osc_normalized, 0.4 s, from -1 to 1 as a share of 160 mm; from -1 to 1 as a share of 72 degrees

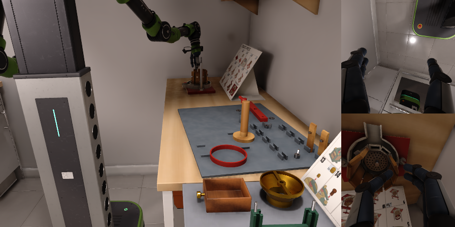R 607 -586 1023, 30 1 -96, 92 26 29, 22, tips 0 -20 145, 12 19 146, -12 19 147. L 191 220 915, 30 0 -95, -95 0 -30, 126, tips 0 75 145, 12 -74 147, -12 -74 147. Base. Camera -1072 -479 1339, 93 4 -36, 3 -100 -4

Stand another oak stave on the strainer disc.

[-0.094, 0.007, 0.123, -0.072, -0.170, -0.408, 0.65, 0.000, 0.000, 0.000, 0.000, 0.000, 0.000, 0.000, 0.000, 0.000, 0.000, 0.000, 0.000, 0.000, 0.000, 0.000, -1.00, 0.000, 0.000, 0.000, 0.000, 0.000, 0.000, 0.000, 0.000, 0.000, 0.000, 0.000, 0.000]
